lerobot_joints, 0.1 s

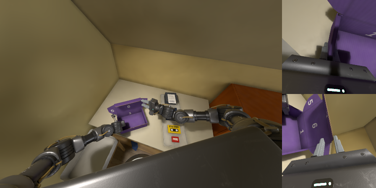R joints 32 46 -83 108 21 -17 -31, 514 -131 258, 72 62 -31, 38 1 92, 31. L joints 33 16 -84 73 -9 -58 95, 494 100 22, 49 3 -87, 6 -100 0, 9. Torso joints 946. Base. Camera 122 -19 876, 61 -15 -78, -24 -97 0
{"right_j1.pos": 31.7, "right_j2.pos": 45.8, "right_j3.pos": -83.3, "right_j4.pos": 108.0, "right_j5.pos": 21.2, "right_j6.pos": -17.1, "right_j7.pos": -30.8, "right_grip.pos": 28, "left_j1.pos": 32.6, "left_j2.pos": 15.9, "left_j3.pos": -84.2, "left_j4.pos": 72.5, "left_j5.pos": -9.0, "left_j6.pos": -58.3, "left_j7.pos": 94.9, "left_grip.pos": 8, "t1.pos": 945.9, "forward.pos": 0.0, "left.pos": 0.0, "turn_left.pos": 0.0}

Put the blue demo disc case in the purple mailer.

{"right_j1.pos": 31.6, "right_j2.pos": 47.7, "right_j3.pos": -83.3, "right_j4.pos": 109.9, "right_j5.pos": 20.4, "right_j6.pos": -16.6, "right_j7.pos": -30.1, "right_grip.pos": 28, "left_j1.pos": 33.0, "left_j2.pos": 15.7, "left_j3.pos": -86.5, "left_j4.pos": 71.7, "left_j5.pos": -6.1, "left_j6.pos": -57.6, "left_j7.pos": 94.7, "left_grip.pos": 7, "t1.pos": 945.7, "forward.pos": 0.0, "left.pos": 0.0, "turn_left.pos": 0.0}
